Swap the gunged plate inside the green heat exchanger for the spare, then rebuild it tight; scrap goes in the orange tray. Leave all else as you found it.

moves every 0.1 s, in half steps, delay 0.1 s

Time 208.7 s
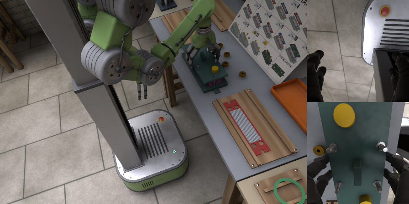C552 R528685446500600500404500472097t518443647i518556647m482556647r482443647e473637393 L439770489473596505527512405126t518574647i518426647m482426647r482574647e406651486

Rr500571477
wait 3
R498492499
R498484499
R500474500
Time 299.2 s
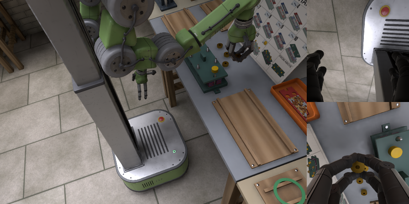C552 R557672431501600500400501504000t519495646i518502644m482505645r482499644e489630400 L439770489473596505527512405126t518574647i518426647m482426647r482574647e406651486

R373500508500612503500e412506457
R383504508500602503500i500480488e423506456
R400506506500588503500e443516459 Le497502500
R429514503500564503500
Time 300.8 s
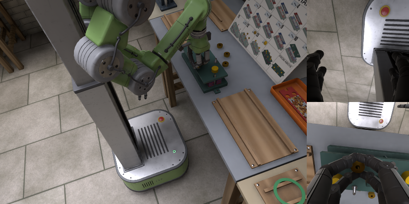C552 R521679433500600500459500591000t519495646i518502645m482505645r482499644e465640386 L439770489473596505527512405126t518574647i518426647m482426647r482574647e406651486

R500502500500586500500e498498499
R498502499500608500500e498500499
R498500499500614500500e498500499
R498500499500616500500e498500499
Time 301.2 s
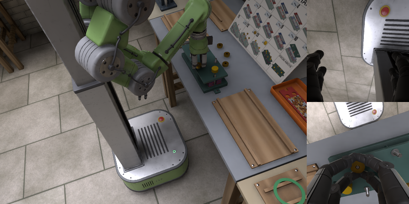C552 R521680433499600500509500600000t519494646i518501644m482506646r482500644e465640386 L439770489473596505527512405126t518574647i518426647m482426647r482574647e407651486

R498502499500614500500e498502499
R498500499498614499500e498502499
R498500499498614499500m500477487
R500502500501616498500
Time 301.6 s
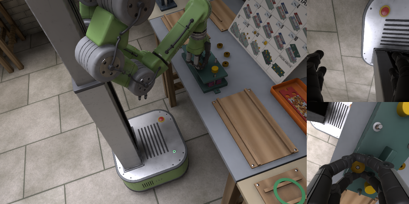C552 R521680433499600500579501561000t519494646i518502644m482507646r482500644e465640386 L439770489473596505527512405126t518574647i518426647m482426647r482574647e406651486

R500502500501606498500
R500500500500568500500
hold
R500500500500504500500
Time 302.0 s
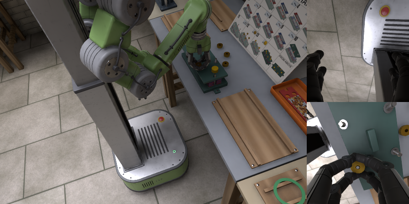C552 R521680433500600500600500496000t519494646i518501644m482507646r482500644e466644387 L439770489473596505527512405126t518574647i518426647m482426647r482574647e406651486

hold
hold
Rt499511494i500488494m500484492r500510494
Rt499500498i500502499m500497498r500496500
Rt499493500i500512502m500507500r500487502
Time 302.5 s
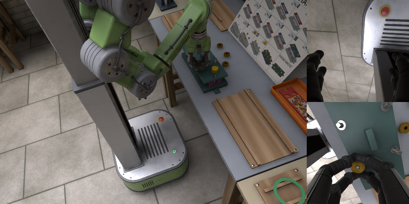C552 R521680433500600500600500494000t519494646i518501644m482506646r482500644e466644387 L439770489473596505527512405126t518574647i518426647m482426647r482574647e406651486

Rt499492501i500514503m500509501r500486503
Rt499492502i500515504m500510502r500485504
Ri500510502m500505501r500489502
Rt500499500i500502500m500501500r500497500
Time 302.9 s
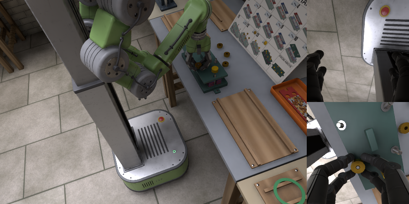C552 R521680433500600500600500494015t518485647i518516647m482515647r482484647e466644387 L439770489473596505527512405126t518574647i518426647m482426647r482574647e406651486

R500500500500494500500r500501500
R500492500500454500500i500497500e497478498 Le499500502
R498486499500408500500i500498500e492458494 Le499500502
R498490499500386500500e492458494 Le499500502
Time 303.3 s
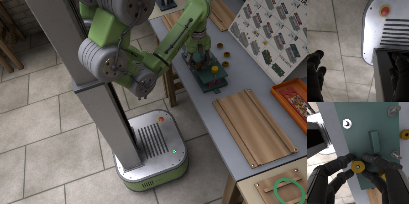C552 R521679433500600500599500516014t518485647i518515647m482515646r482485647e466643387 L438770489473596505527512405126t518574647i518426647m482426647r482574647e406651486

R500496500500382500500
R500500500500380500500
R500500500500380500500
R500500500499382502500
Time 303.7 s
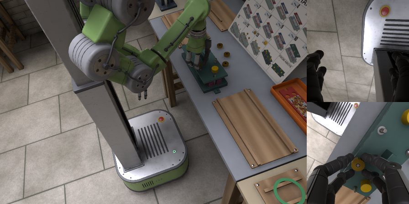C552 R521678433500600500552500585013t518485647i518515647m482515646r482485647e464636385 L439770489473596505527512405126t518574647i518426647m482426647r482574647e406651486

R500500500499382502500
R500498500502382501500
R500500500502382501500e498492499
R501500498500382500500e500502500
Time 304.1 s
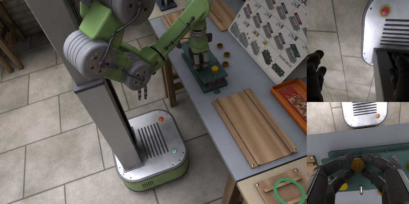C552 R521678433499600500470500595013t518485647i518515647m482514646r482485647e464631385 L439770489473596505527512405126t518574647i518426647m482426647r482574647e406651486

R500500500500382500500e500502500
R500498500500382500500e500500500
R500500500500380500500e500500500
R500500500500380500500e500502500
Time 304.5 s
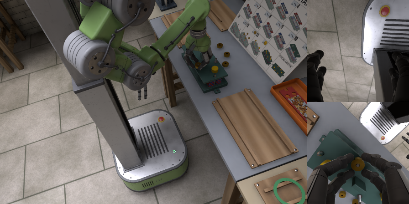C552 R521678433500600500408500540013t518485647i518515647m482514646r482485647e464631385 L439770489473596505527512405126t518574647i518426647m482426647r482574647e406651486

R500500500500380500500e500500500
R500500500500382500500e500498500
R500500500499382502500e500500500
R498500499499382502500e502500501
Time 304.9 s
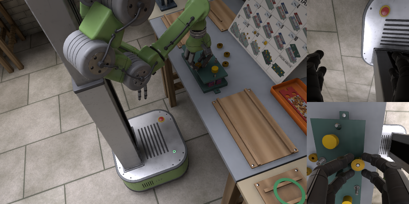C552 R521678433500600500415500447013t518485647i518515647m482514646r482485647e464631385 L439770489473596505527512405126t518574647i518426647m482426647r482574647e406651486

R500500500502382501500e500502500
R501500498502382501500e500500500
R501500498500380500500e500502500
R500502500500380500500e500504500 Le504498498
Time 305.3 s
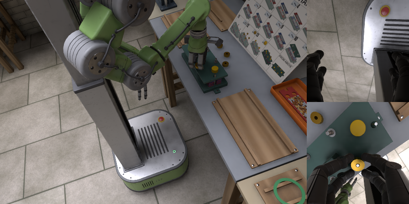C552 R521678433499600500474500403013t518485647i518515647m482514646r482485647e464631385 L439770489473596505527512405126t518574647i518426647m482426647r482574647e406651486

R500506500500380500500t500503500i500497500m500498501r500503500
R500508500502382501500t500505500i500495500m500496501r500506500e498500499
R500508500502390501500t500505500i500494500m500495500e498502499
R500504500500430500500t500505500i500494500m500494500r500506500e500502500
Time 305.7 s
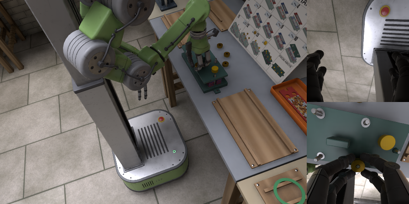C552 R521680433499600500556500417007t518489647i518512647m482512647r482489647e463631385 L439770489473596505527512405126t518574647i518426647m482426647r482574647e406651486

R500500500500480500500t500505500i500494500m500494500r500506500
R498500499500542500500t500505500i500495500m500494500
R501500498500592500500t500508496i500487494m500488494r500512494
R501502498500616500500t500523487i500468480m500468480r500532480
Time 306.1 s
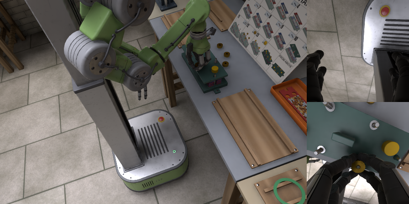C552 R521680433500600500556500417000t518493647i518507648m482508648r482494647e463632385 L439770489473596505527512405126t518574647i518426647m482426647r482574647e406651486

R500500500500618500500t500534476i500455462m500455462r500545462
R500498500498618499500t500534474i500456460m500455459r500544460
R500498500498618499500i500457460
R500498500500620500500
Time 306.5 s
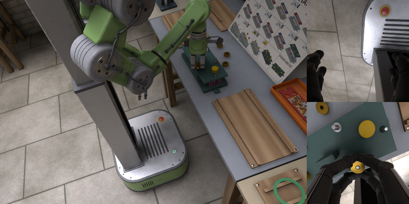C552 R521680433500600500474500404000t520496646i518502645m482505646r482499644e464637385 L439770489473596505527512405126t518574647i518426647m482426647r482574647e406651486

R500498500500620500500e503512502
R500498500500620500500e502502501
R500498500498618499500e500498500
R500498500498618499500i500457461e500498500
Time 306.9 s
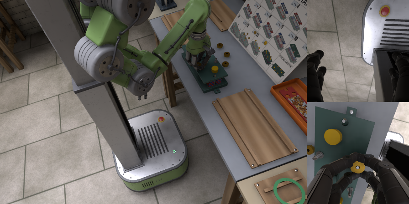C552 R521680433500600500406500467000t521496646i518501644m482506647r482499644e465640386 L439770489473596505527512405126t518574647i518426647m482426647r482574647e406651486

R500498500500618500500e500498500
R501498498500620500500t497534474r500541462
R501498498500620500500e502504501
R500498500500618500500e500498500
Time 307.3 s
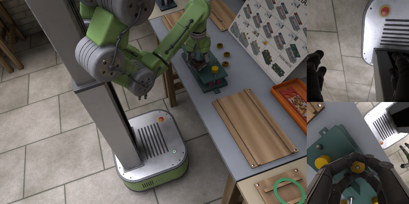C552 R521680433500600500409500540000t521495646i518502645m482506647r482500644e465641386 L439770489473596505527512405126t518574647i518426647m482426647r482574647e406651486

R498498499500618500500e498496499
R498498499498620499500m500453457e500498500
R498500499498620499500e500498500
R498498499500618500500e500498500
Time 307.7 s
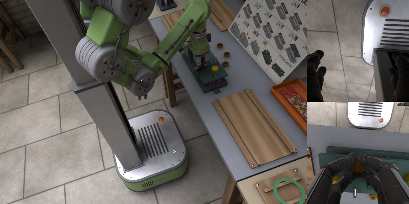C552 R521680433500600500471500596000t520494646i518502645m482507647r482500644e465641386 L439770489473596505527512405126t518574647i518426647m482426647r482574647e407651486

R498498499500618500500e500500500
R498498499500618500500i500459462e500500500
R498498499500620500500e498500499
R498498499500620500500e498500499
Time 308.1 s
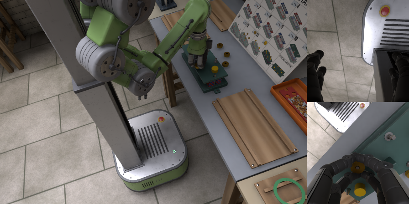C552 R521681433500600500553500585000t520495646i518500644m482506647r482500644e465641386 L439770489473596505527512405126t518574647i518426647m482426647r482574647e406651486

R498498499500620500500m500452457e500500500
R498498499500620500500
R498498499500610500500i500459463m500452457r500540464
R500498500500570500500t498527482i500468476m500461470r500530476
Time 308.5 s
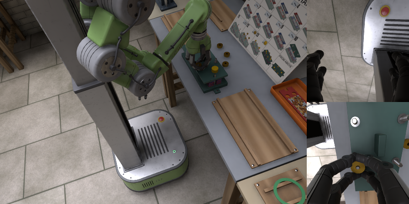C552 R521681433499600500599501515000t520494647i518500644m482508648r482501643e465642386 L439770489473596505527512405126t518574647i518426647m482426647r482574647e406651486

R500498500500528500500t499508494i500492494m500484490r500507495
Rt499494499i500512502m500504498r500487503
Rt499492500i500515503m500507499r500485503
Ri500515504m500509501r500485504
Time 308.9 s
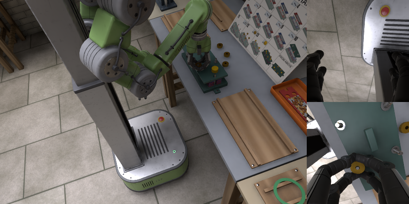C552 R521681433499600500600501494000t519492645i518503643m482507645r482497644e466644387 L439770489473596505527512405126t518574647i518426647m482426647r482574647e406651486

Rt499495501i500511503r500488503
Rt500499501i500504501m500502501r500495501
Ri500501500r500499500
Ri500499500r500502500
hold
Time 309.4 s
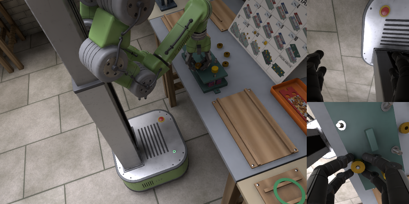C552 R521680433499600500600501494014t519486647i518516647m482515647r482484647e466643387 L439770489473596505527512405126t518574647i518426647m482426647r482574647e406651486

Ri500499500
hold
R498498499500492500500
R498492499501452498500
R500488500501410498500
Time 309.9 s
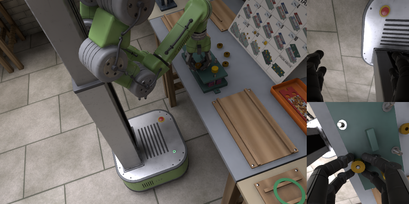C552 R521680433499600500600501500013t519486647i518515647m482514647r482485647e466643387 L439770489473596505527512405126t518574647i518426647m482426647r482574647e406651486

R500490500500386500500e494468495 Le499500502
R499496502499382502500
R499500502500382500500
R500500500500382500500
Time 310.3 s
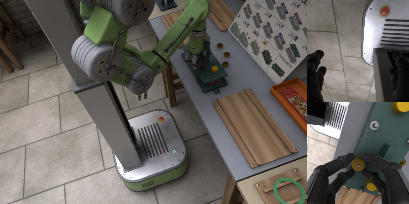C552 R521679433500600500562500579013t519486647i518514647m482514647r482485647e464637386 L439770489473596505527512405126t518574647i518426647m482426647r482574647e406651486

R500500500500380500500
R500500500500382500500
R500500500500382500500
R501500498500382500500m500501500
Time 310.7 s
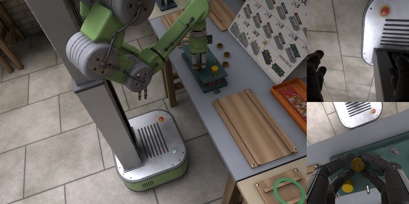C552 R521679433500600500491500600013t519486647i518514647m482514647r482485647e464634385 L439770489473596505527512405126t518574647i518426647m482426647r482574647e406651486

R501500498500382500500e498492499
R500500500500382500500e500502500
R500498500500382500500e500504500 Le503498500
R500498500500380500500
